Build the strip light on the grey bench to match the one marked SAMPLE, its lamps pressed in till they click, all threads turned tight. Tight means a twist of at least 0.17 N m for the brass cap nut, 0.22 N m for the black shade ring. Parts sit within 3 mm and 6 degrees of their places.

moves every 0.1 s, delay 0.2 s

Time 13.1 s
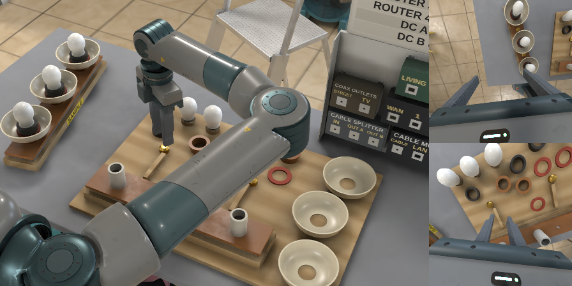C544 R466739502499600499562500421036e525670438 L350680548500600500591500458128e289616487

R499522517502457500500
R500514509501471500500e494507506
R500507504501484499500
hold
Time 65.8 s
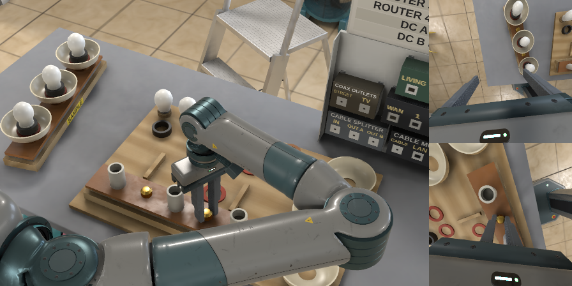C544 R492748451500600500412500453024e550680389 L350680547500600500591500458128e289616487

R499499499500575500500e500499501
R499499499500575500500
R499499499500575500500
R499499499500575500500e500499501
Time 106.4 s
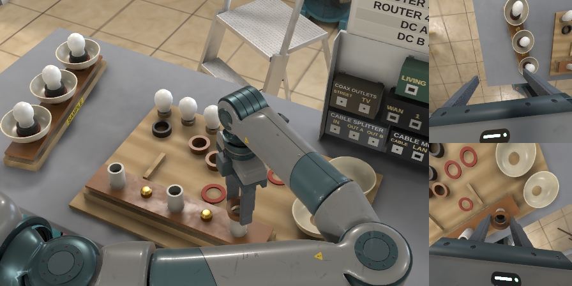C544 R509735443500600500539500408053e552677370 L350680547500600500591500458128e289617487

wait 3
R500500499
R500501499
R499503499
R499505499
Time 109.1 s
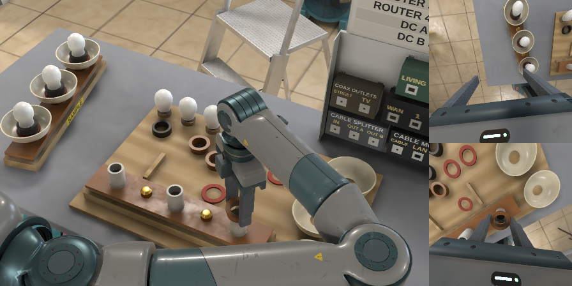C544 R509736443500600500539500408053e552678371 L350680547500600500591500458128e289617487

R499509499
R500498499
hold
hold
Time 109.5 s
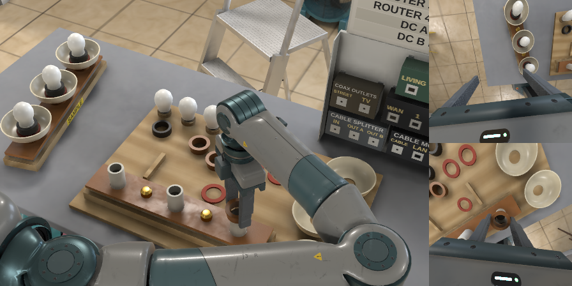C544 R508737443500600500539499408053e552679371 L350680547500600500591500458128e289617487

hold
R499498499
hold
hold
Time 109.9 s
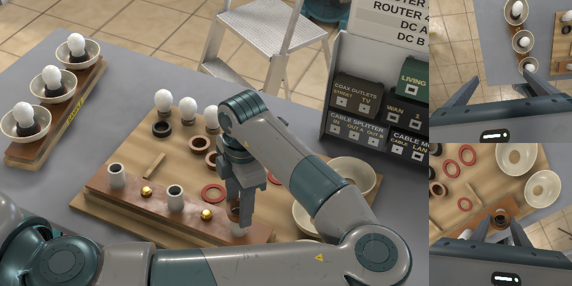C544 R509737443500600500539500408053e552679370 L350680547500600500591500458128e289617487

R499501499
R499502499
R499503499
R499503499
R500503499
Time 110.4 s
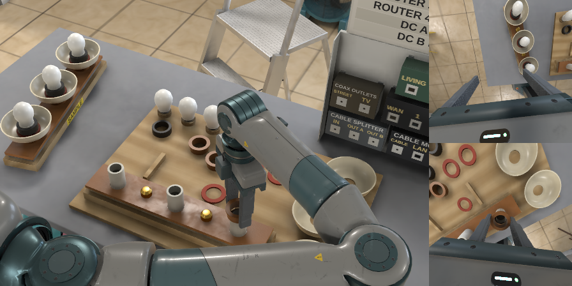C544 R509737443500600500539500408053e552679371 L350680547500600500591500458128e289617487

R500504499
R500504499
R499503499
R499503499
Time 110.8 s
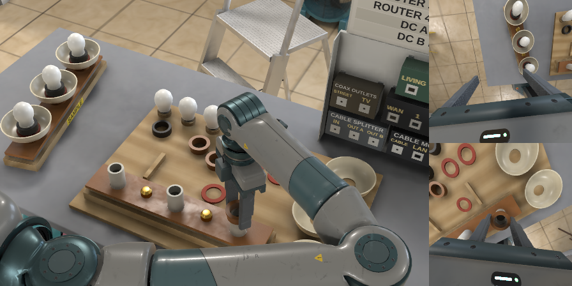C544 R509738443500600500539500408053e552679370 L350680547500600500591500458128e289617487

R499503499
R500503499
R500503499
R500503499
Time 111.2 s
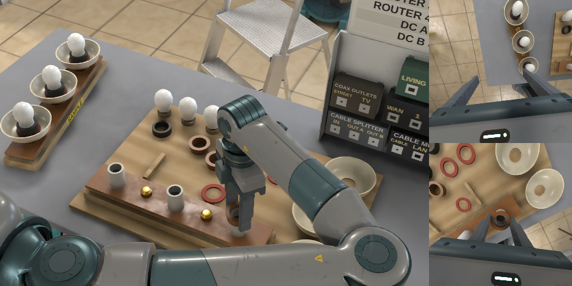C544 R509740443500600500539500408053e552680370 L350680547500600500591500458128e289617487

R499503499
R499503499
R499503500
R499503500
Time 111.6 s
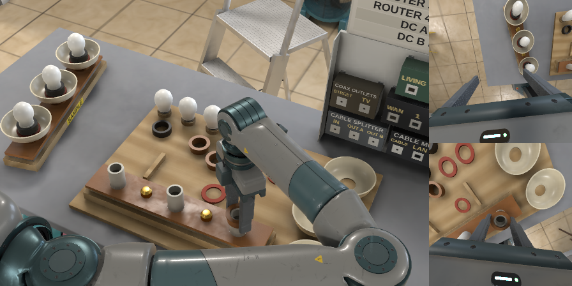C544 R509741443500600500539500408053e552680370 L350680547500600500591500458128e289617487

R499503500
R499504499
R499504499
R499504499
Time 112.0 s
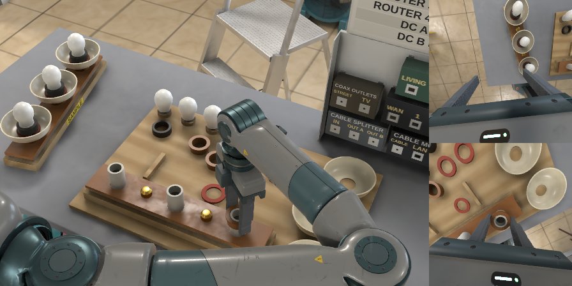C544 R509742443500600499539500408053e552681370 L350680547500600500591500458128e289617487

R499503499
R499503499
R499503499
R499503499
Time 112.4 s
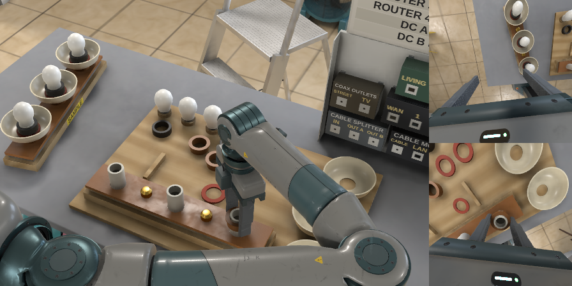C544 R509744443500600500539500408053e552682370 L350680547500600500591500458128e289617487

R499503499
R499503499
R499503499
R499503499
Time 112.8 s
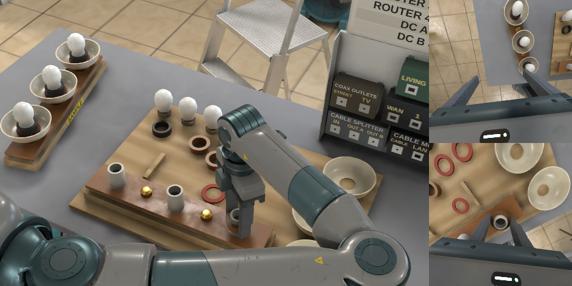C544 R509745443500600500539500408053e552682370 L350680547500600500591500458128e289617487

R499503499
R499503499
R499503500
R499503500
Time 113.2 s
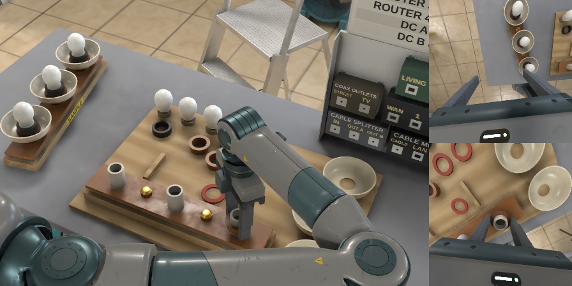C544 R509746443500600500539500408053e552683370 L350680547500600500591500458128e289617487

R499503500
R499503499
R499503499
R499503499
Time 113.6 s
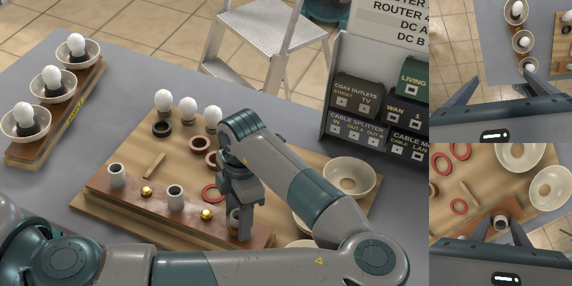C544 R509748443500600499539500408053e552683370 L350680547500600500591500458128e289617487

R499503499
R499503499
R499503500
R499503500
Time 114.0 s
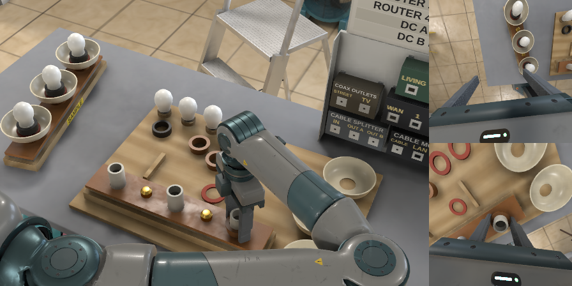C544 R509749443500600499539500408053e552684370 L350680547500600500591500458128e289617487

R499503500
hold
hold
R499502499
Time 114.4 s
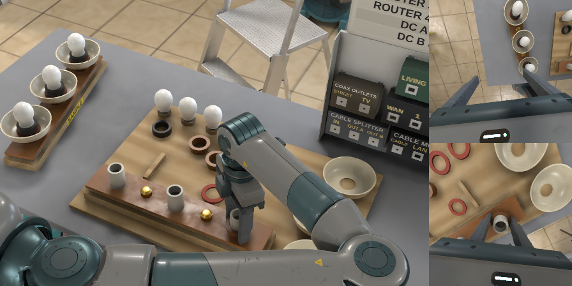C544 R509749443500600500539500408053e552684370 L350680547500600500591500458128e289617487

R499502500
hold
R500502500
R500502499
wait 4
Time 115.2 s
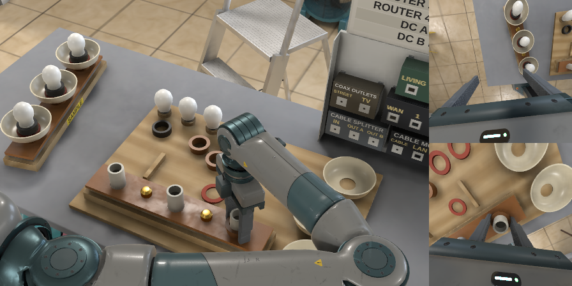C544 R509750443500600500539500408053e552684370 L350680547500600500591500458128e289617487

R501502499
R501502498
hold
R500502497
R499502498
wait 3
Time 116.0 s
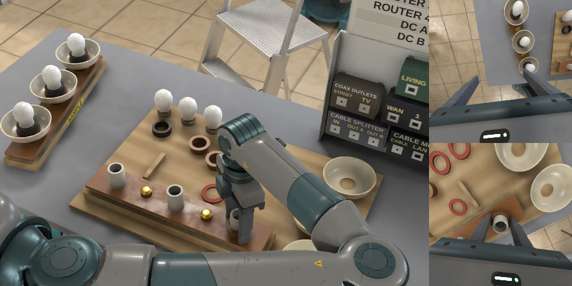C544 R509750443500600500539501408053e552684369 L350680547500600500591500458128e289617487

R498503499
hold
R499502500
hold
R500502501
hold
R501502500
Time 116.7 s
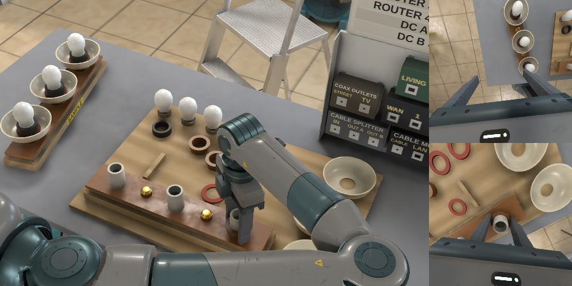C544 R508750443500600500539500408053e552684370 L350680547500600500591500458128e289617487

hold
R502502500
R502502499
R502503498
R502502497
hold
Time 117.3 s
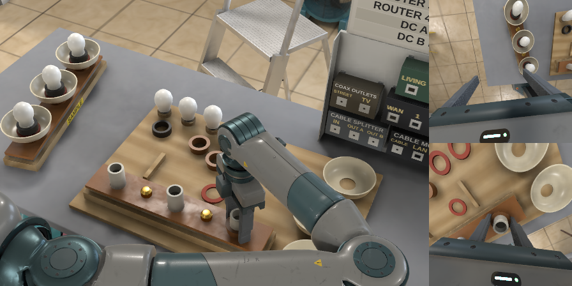C544 R509750443499600500539500408053e552684370 L350680547500600500591500458128e289617487

R501502496
R500503495
hold
R498502495
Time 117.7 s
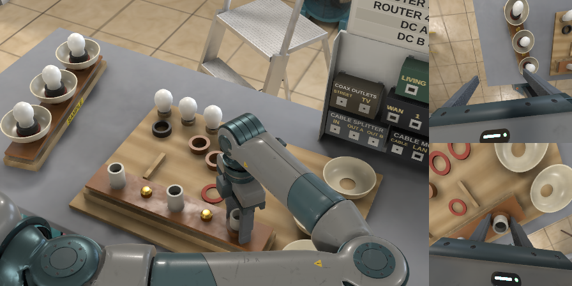C544 R509750443500600500539500408053e552684369 L349680547500600500591500458128e289617487

hold
R497503494
R497503495
R496503496
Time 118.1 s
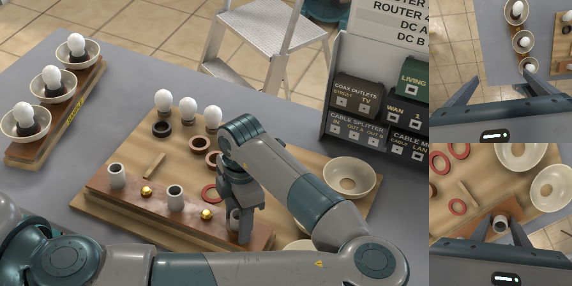C544 R509750442500600501539501408053e552684369 L350680548500600500591500458128e289617487

R495503497
hold
R496502498
R498502499499499501500
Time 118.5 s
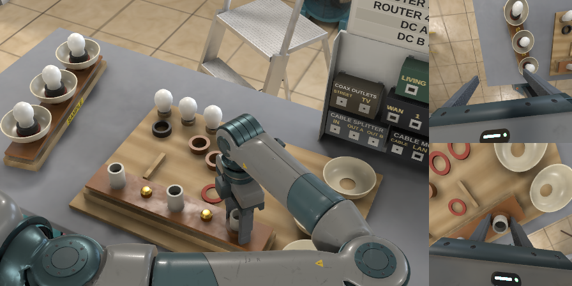C544 R509750442501600501539500408053e552684369 L350680547500600500591500458128e289617487

R499503499
R501503500500498501500
R502502500
R503502501500499500500
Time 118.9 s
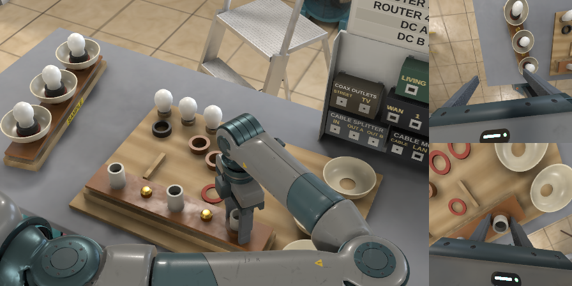C544 R509750443500600500539500408053e552684370 L350680547500600500591500458128e289617487

R503503501500500500500
R502503500500501500500
hold
R501502500500502500500
R501502502
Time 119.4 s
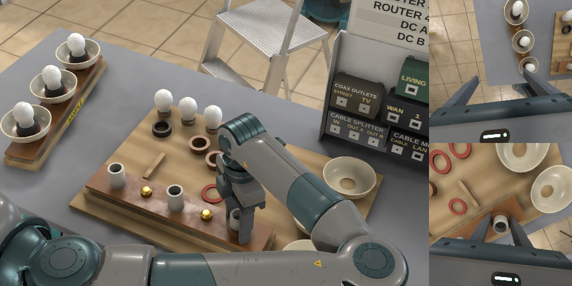C544 R509750443500600500540500409053e552685370 L349680547500600500591500458128e289617487

R502502502
R503503502
R503502503
R503502504
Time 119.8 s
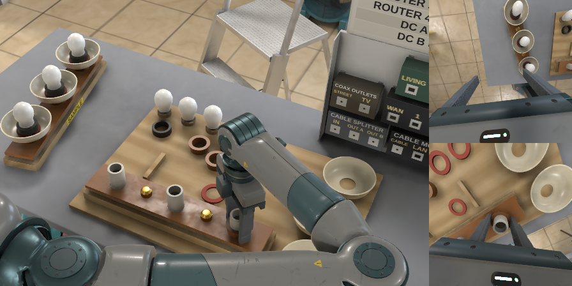C544 R509750443499600500539500408053e552685370 L350680547500600500591500458128e289617487

R500500500500500500500
hold
hold
hold
hold
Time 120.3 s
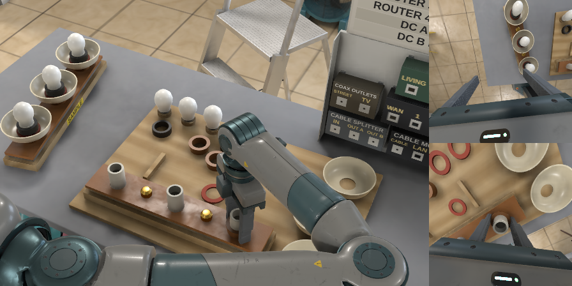C544 R509750443499600500539500408053e552685370 L350680547500600500591500458128e290617487

R499499499
hold
hold
hold
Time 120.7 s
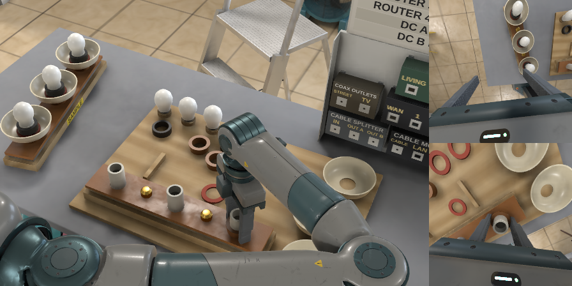C544 R509750443499600500539500408053e552685370 L350680547500600500591500458128e289617487

R500499499500500500513
hold
hold
hold
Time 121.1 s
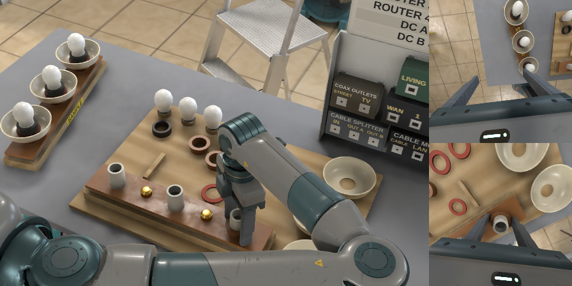C544 R509750443499600500539500408066e552685370 L350680547500600500591500458128e289617487

R499498499500502500500
R500492500500513500500
R500484500500527500500
R500471500500543499500
R499461501500555499500
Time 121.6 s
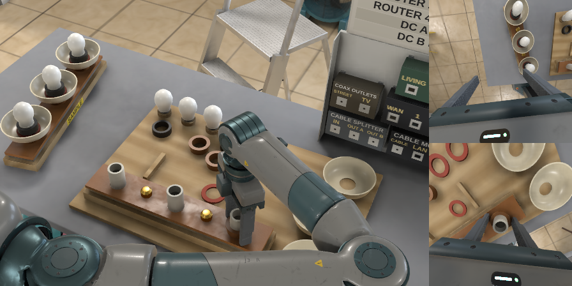C544 R509748443499600500533500405066e552684370 L350680547500600500591500458128e289617487

R499462506500563499500e499482511
R497469514500566500500
R493481531500568500500
R489491549500567500500
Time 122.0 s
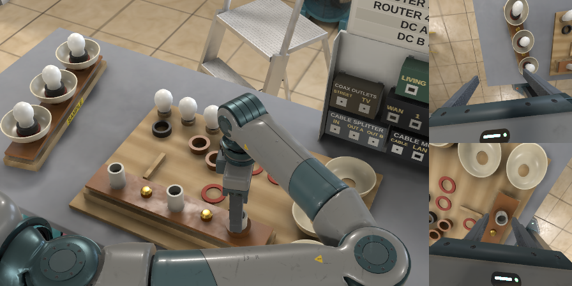C544 R509738444500600500473500404066e552681371 L350680547500600500591500458128e289617487

R486501565500560500500
R484509574500551500500
R483515578500536499500e480501576
R483519579501523499500
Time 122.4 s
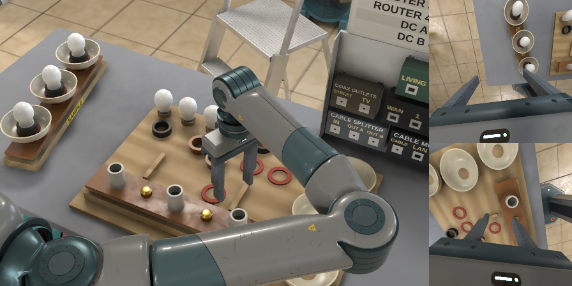C544 R506735460499600500416499446066e551678385 L350680547500600500591500458128e289617487

R484522576
R485525570
R488525557
R491522543
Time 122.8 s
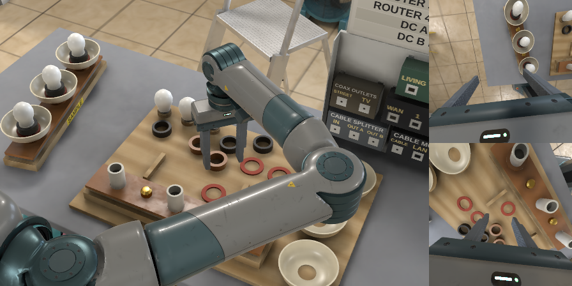C544 R500741485500600499405499470066e544678409 L350680547500600500591500458128e289617487

R495516526
R497510514
R499504506501500500500
hold
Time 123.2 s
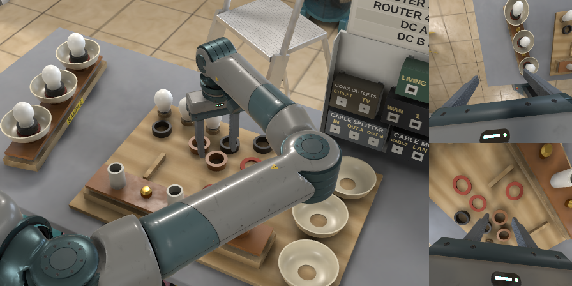C544 R497748499500600499404500470066e537682423 L350680548500600500591500458128e289617487

hold
hold
R500508501
R499516502
R499525502
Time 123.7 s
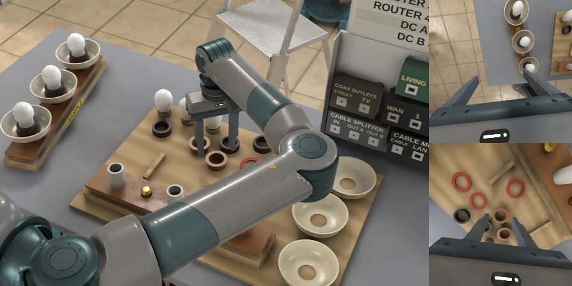C544 R497749500500600500404500470066e536683425 L350680547500600500591500458128e289617487

R499528501
R500523500
R500515499
hold
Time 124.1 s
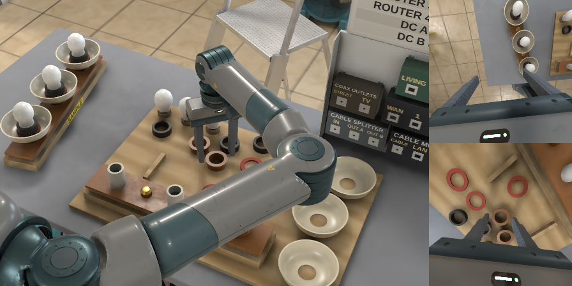C544 R497755501500600500404500470066e535687425 L350680547500600500591500458128e289617487

R500502499501500500474
hold
hold
R500499498
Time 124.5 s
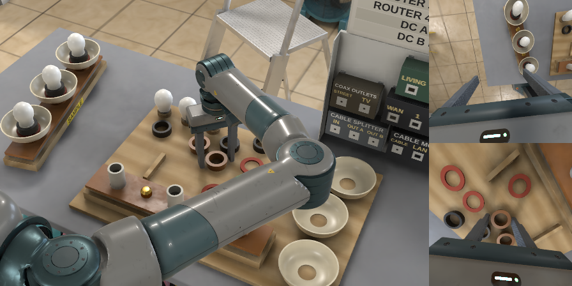C544 R497759501500600500404500470052e535689425 L350680547500600500591500458128e289617487

hold
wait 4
R500491499
R499481498
R497463493
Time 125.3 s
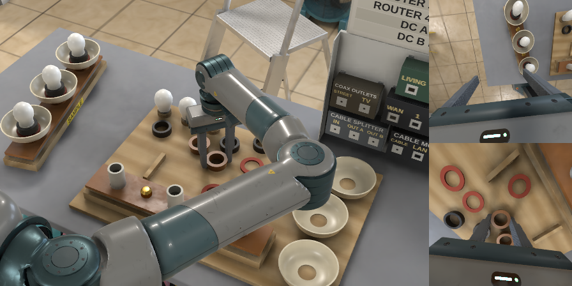C544 R497759501500600500404500470051e535689425 L350680547500600500591500458128e289617487

R493449486e502472497
R486442473
R479444459
R472454445
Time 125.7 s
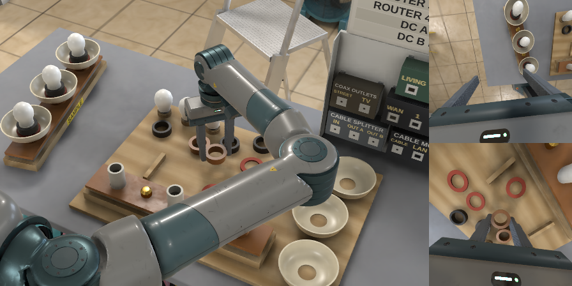C544 R496750500500600501404500471051e536684424 L350680548500600500591500458128e289617487

R467465434
R463480429
R464492429e510493478
R469502439
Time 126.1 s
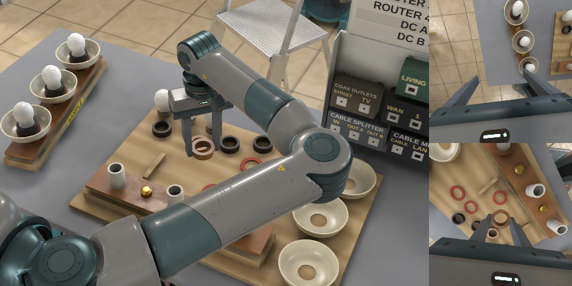C544 R488734485500600502404501471051e540675417 L350680547500600500591500458128e289617487

R476508452
R484508468
R491506481
R495503491
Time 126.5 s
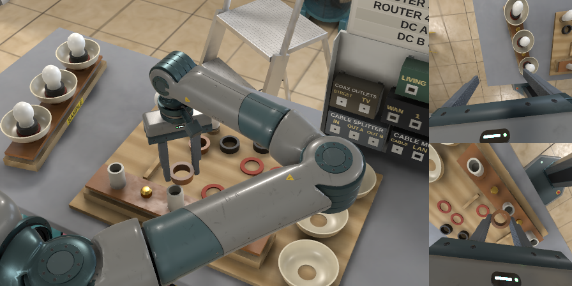C544 R478733465501600501404501470051e543674410 L350680547500600500591500458128e289617487

hold
hold
hold
hold
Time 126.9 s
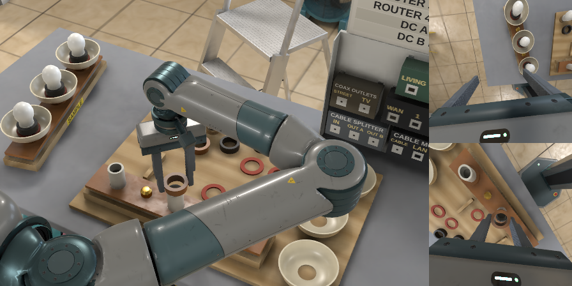C544 R475735460500600500404500470051e543674410 L350680547500600500591500458128e289617487

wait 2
R499500498
R498501498
R498503498
R498504498
R499505499
R500506499
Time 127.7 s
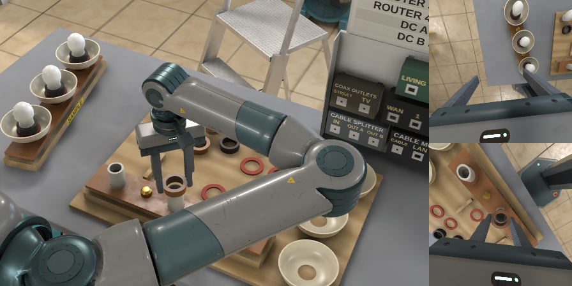C544 R475735460500600500404500470051e543675410 L350680547500600500591500458128e289617487

R500507499
R500507499
R500507499
R500506499
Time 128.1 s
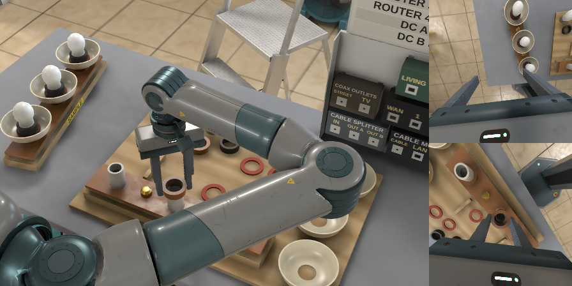C544 R475737460500600500404500470051e543676410 L350680547500600500591500458128e289617487

R500506499
R500507499
R500507499
R500507498
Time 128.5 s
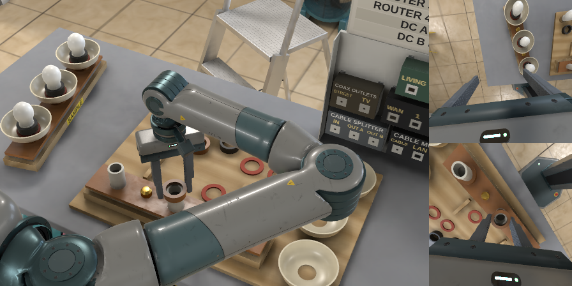C544 R475740460500600500404500470051e543678410 L350680547500600500591500458128e289617487

R500506498
R500506499
R500507499
R500507499
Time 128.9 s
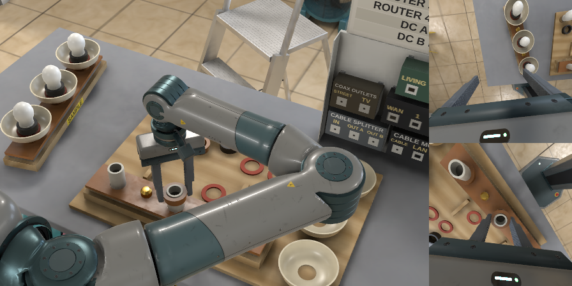C544 R475742460500600500404500470051e543679410 L350680547500600500591500458128e289617487

R500507499
R500507499
R500507499
R500506499
